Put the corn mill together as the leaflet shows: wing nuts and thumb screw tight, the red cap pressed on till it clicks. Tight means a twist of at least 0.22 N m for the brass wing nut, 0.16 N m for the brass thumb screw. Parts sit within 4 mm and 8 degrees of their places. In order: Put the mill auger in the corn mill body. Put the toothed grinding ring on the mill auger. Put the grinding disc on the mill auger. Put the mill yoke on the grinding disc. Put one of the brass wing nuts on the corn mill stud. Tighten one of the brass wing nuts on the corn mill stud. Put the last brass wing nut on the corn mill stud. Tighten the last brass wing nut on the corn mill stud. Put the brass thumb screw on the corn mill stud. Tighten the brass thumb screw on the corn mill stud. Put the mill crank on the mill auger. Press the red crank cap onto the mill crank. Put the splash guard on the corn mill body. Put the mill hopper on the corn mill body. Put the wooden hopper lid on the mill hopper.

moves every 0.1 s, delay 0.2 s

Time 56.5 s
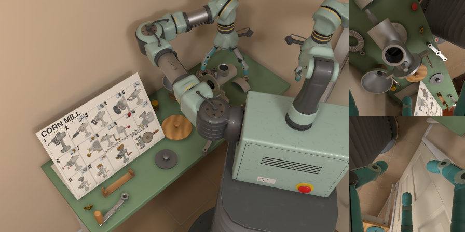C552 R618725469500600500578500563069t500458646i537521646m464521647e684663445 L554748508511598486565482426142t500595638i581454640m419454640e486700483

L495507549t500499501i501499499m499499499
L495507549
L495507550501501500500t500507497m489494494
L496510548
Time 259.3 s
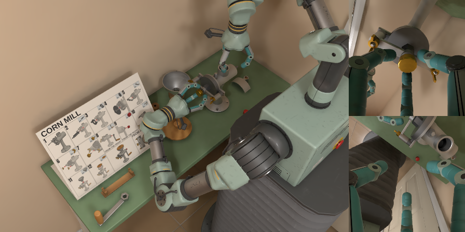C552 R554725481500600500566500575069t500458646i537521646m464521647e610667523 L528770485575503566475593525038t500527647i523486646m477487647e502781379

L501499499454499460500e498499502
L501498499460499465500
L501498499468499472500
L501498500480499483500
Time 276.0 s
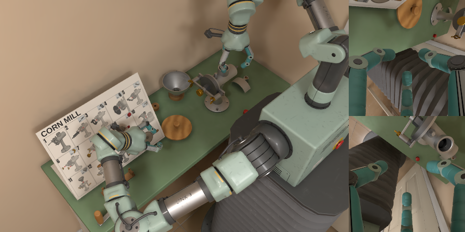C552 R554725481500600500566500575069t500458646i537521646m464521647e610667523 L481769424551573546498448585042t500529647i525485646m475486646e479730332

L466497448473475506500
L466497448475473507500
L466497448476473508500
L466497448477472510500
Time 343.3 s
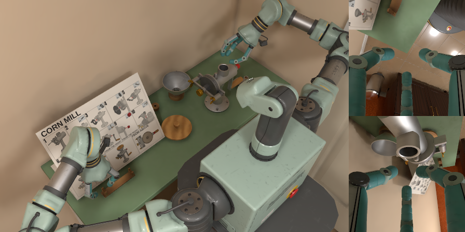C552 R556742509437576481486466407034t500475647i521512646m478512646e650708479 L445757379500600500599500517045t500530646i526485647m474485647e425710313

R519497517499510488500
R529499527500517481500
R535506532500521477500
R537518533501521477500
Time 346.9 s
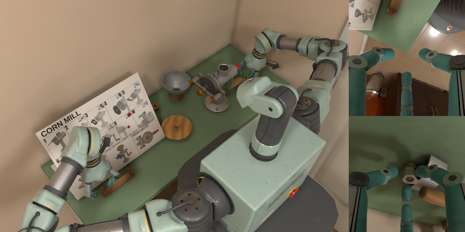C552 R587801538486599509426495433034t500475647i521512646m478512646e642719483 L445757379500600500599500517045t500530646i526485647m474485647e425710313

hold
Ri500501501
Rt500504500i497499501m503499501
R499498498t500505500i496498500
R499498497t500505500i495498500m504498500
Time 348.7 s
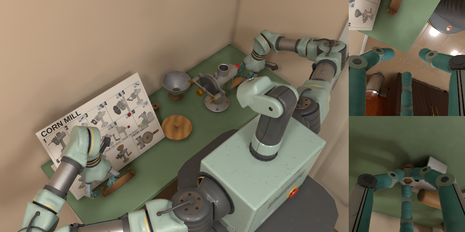C552 R587802537486599509427496432015t500487645i514507646m484508646e641719484 L446757379500600500599500517045t500530646i526485647m474485647e425710313

R499497499500475500500
R499496499500473500500
R499495499500472500500
R498494499500472500500
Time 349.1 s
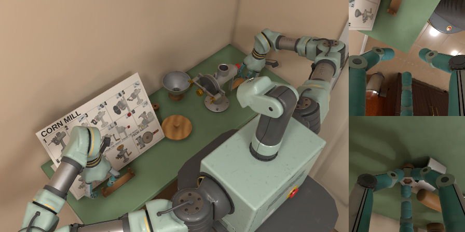C552 R587802537484599505446496416015t500487645i513507646m484507646e640719484 L446757379500600500599500517045t500530646i526485647m474485647e425710313

R498493499500472500500
R498493499500472500500
R498494498500472500500m536482472
R498494498500472500500
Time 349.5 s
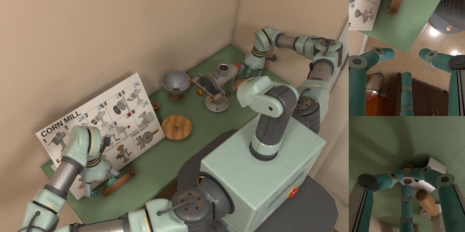C552 R587801537484599499477496403015t500487646i514507646m484508646e638720486 L446757379500600500599500517045t500530646i526485647m474485647e425710313

R498495498500472500500
R498495498500472501500
R498495498500472501500
R498496498500472501500
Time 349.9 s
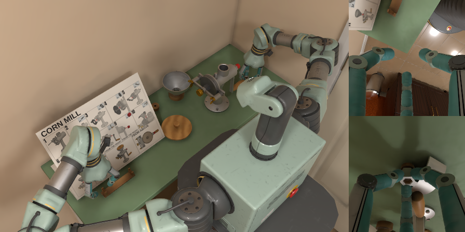C552 R586801538485599494511496401015t500487646i514507646m485508646e635720487 L446757379500600500599500517045t500530646i526485647m474485647e425710313

R498497498500472500500
R498497498500472500500
R498497498500472500500
R498497498500472500500
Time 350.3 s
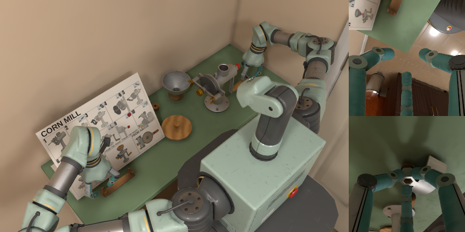C552 R586801538488599489543496410015t500487645i514506646m485508646e632720489 L446757379500600500599500517045t500530646i526485647m474485647e425710313

R498496498500472500500
R498496498500472500500
R498494498499474501500
R499486498499482501500
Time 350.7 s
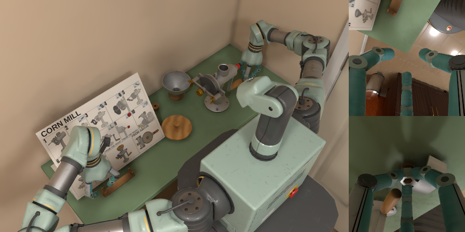C552 R586800538492599486571496430015t500487645i515506646m485509646e628720490 L446757379500600500599500517045t500530646i526485647m474485647e425710313

R499476497500490500500
R499468497500496500500
R498464495500500500500
R497461492500506500500m534479472
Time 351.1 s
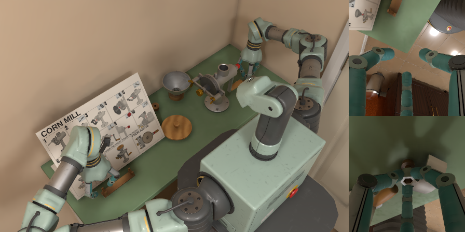C552 R586796537495599484584496446015t500487645i515506646m486509646e628717490 L446757379500600500599500517045t500530646i526485647m474485647e425710313

R495457487501512499500
R492451478501519499500
R489446471501525499500
R487443467500529499500
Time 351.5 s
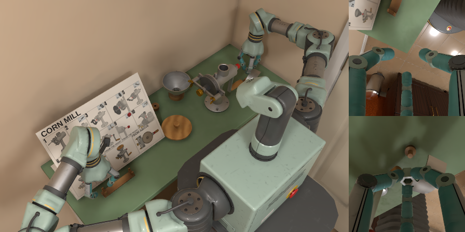C552 R584782535494599485579496439015t500487645i515506646m485509646e634711488 L445757379500600500599500517045t500530646i526485647m474485647e425710313

R486442466500530499500
R485444466500530499500
R484446466500530500500i465483473m534479472
R480453467499531500500e502487498
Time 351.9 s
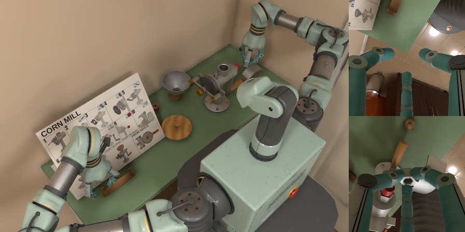C552 R580763524490599489553496415015t500487645i515506646m485509646e641706485 L446757379500600500599500517045t500530646i526485647m474485647e425710313

R477460469499531501500
R474472473498530500500
R474481477498530501500
R475489481498530501500
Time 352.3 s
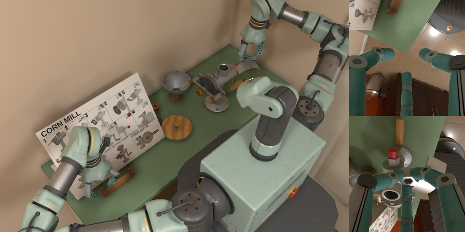C552 R572747513487599494518496402015t500487645i514507646m485509646e641702484 L446757379500600500599500517045t500530646i526485647m474485647e425710313

R475494484498530502500
R474498485498530502500
R473501486498530503500
R470504486498530503500
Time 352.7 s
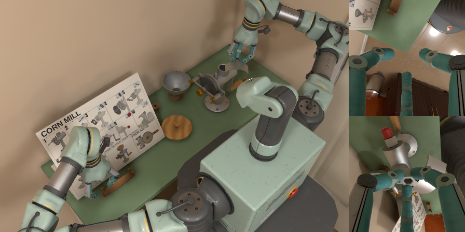C552 R563744506484599497482494402015t500487645i514507646m485509646e637702487 L445757379500600500599500517045t500530646i526485647m474485647e425710313

R469507487497530503500
R470508488497528503500
R474508489497525503500
R480505492498519503500
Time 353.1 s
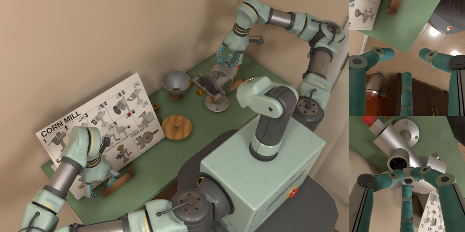C552 R552746502481598501448491415015t500487645i514507646m485509646e630705490 L445757379500600500599500517045t500530646i526485647m474485647e425710313

R487503494499513502500
R494501496
R498499497500502501500i465484472m533479472
hold
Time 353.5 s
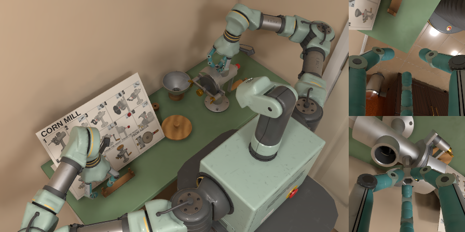C552 R545748500479598504430488429015t500487645i514507646m485509646e626706492 L445757379500600500599500517045t500530646i526485647m474485647e425710313

hold
hold
hold
hold
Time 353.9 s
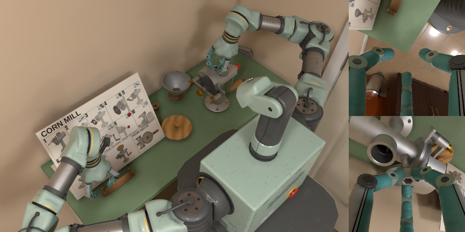C552 R545748500478597504430487430015t500487645i514507646m485508646e626706492 L445757379500600500599500517045t500530646i526485647m474485647e425710313

R502499499
hold
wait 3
R501501500499501499500
R501503500498502498500
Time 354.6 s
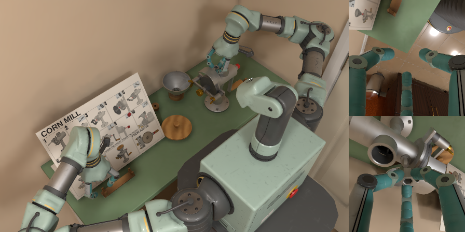C552 R545748500478597504430487430015t500487645i514507646m485508646e626706492 L445757379500600500599500517045t500530646i526485647m474485647e425710313

R501505500497503497500
R501505500497502497500
R501505500
R501506500498501499500
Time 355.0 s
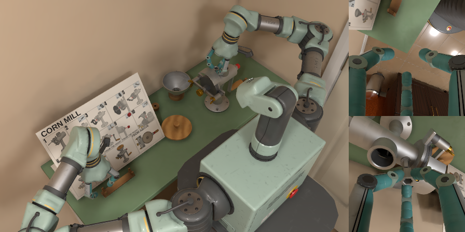C552 R545750500481598502428487432015t500487645i514507646m485508646e625707492 L445757379500600500599500517045t500530646i526485647m474485647e425710313

R501506499
R501506499
R500505499
R500505499
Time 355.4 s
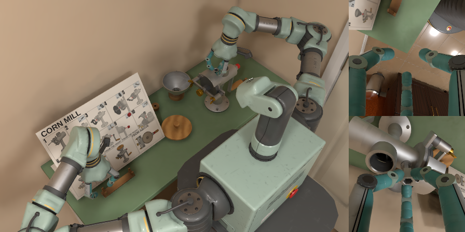C552 R545753500482598500427487433015t500487645i514507646m485508646e625708492 L445757379500600500599500517045t500530646i526485647m474485647e425710313

R500505498
R500505498
R500498499
hold
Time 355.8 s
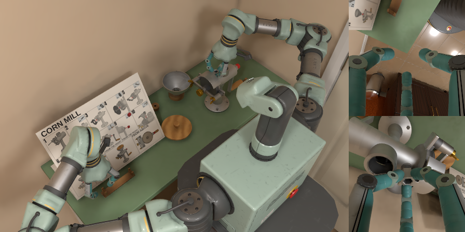C552 R545755500482598500427487433015t500487645i514507646m485508646e625709492 L446757379500600500599500517045t500530646i526485647m474485647e425710313

hold
hold
hold
hold
Rt500523486i468483475m532481475
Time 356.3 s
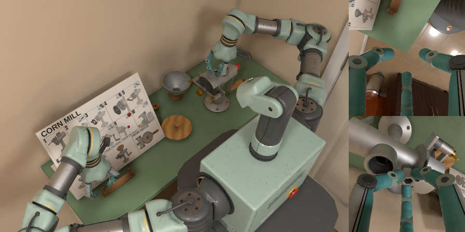C552 R545755500482598500427487433015t500487645i514507646m485508646e625709492 L446757379500600500599500517045t500530646i526485647m474485647e425710313

R499498498t500511494i484492491m516491491
Rt500499500i500500501m500500501
Rt500498500i501501500m499501500
Rt500498500i502502500m498501500
Rt500497500i502502499m497501499
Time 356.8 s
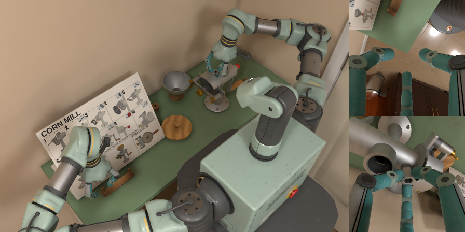C552 R545754500482598500427487433019t500485645i516508647m483510648e625709492 L445757379500600500599500517045t500530646i526485647m474485647e425710313

Rt500494500i503503499m497502499
Rt500492501i504504500
Rt500491502m499501500
Rt500490503i504505501
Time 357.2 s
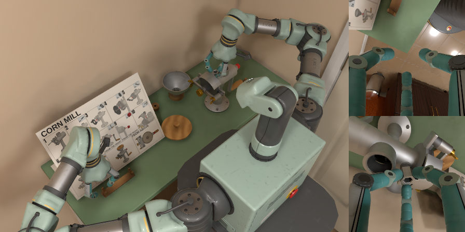C552 R545754500482598500427487433023t500483644i518508645m480510646e624709492 L445757379500600500599500517045t500530646i526485647m474485647e425710313

Rt500489504i504506502m499502501
R502499500t500488504i504507502
R502498500t500487505i504508503m499503501
R502495500t500486505i505509503m499504501
R502490500t500485505i505510503
R499487497t500484505
R495488493t500485503i503510502
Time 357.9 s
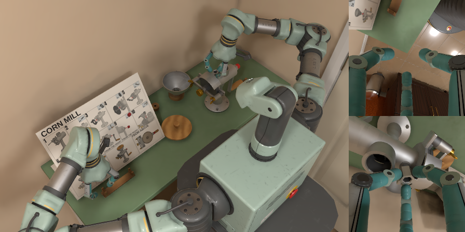C552 R545754500482598500427486433025t500482645i519508645m480510646e624708492 L445757379500600500599500517045t500530646i526485647m474485647e425710313

R490491490t500494501i500501500m500499500
R488492488t500507498i498496499
R491494490t500510498i497494499
R495496494t500508498
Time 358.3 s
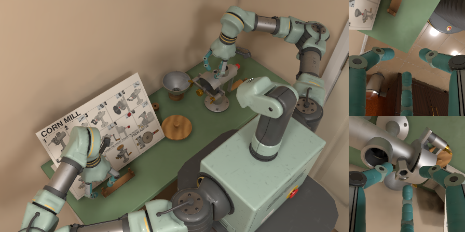C552 R543750498482598500427487433041t500467649i523517648m479513647e621707493 L446757379500600500599500517045t500530646i526485647m474485647e425710313

Rt500506498
Rt500508498
Rt500509498
Rt500510497
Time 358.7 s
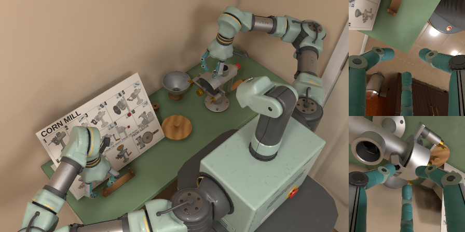C552 R541749496482598500427487433035t500471648i520512647m480512647e620707494 L446757379500600500599500517045t500530646i526485647m474485647e425710313

Rt500511497
Rt500511496
Rt500512496
Rt500513495
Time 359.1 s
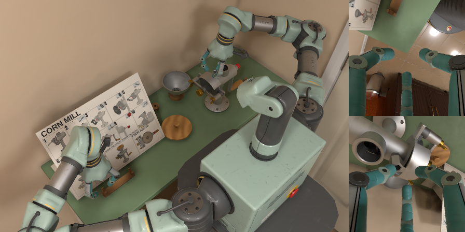C552 R541749497482598500427487433034t500472648i520512647m480512647e620707494 L446757379500600500599500517045t500530646i526485647m474485647e425710313

R499500497t500513495
R499501496t500514495
R499502497t500514495
R499503497t500515495
R499504497t500515495
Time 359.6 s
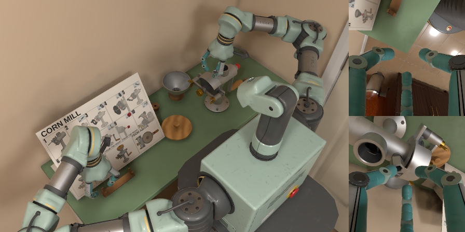C552 R541750497482598501427487433033t500474647i520512647m480512647e620707494 L446757379500600500599500517045t500530646i526485647m474485647e425710313

R499506497t500515495
R498507496t500514494
R499498498500500500500t500514494
R498497496
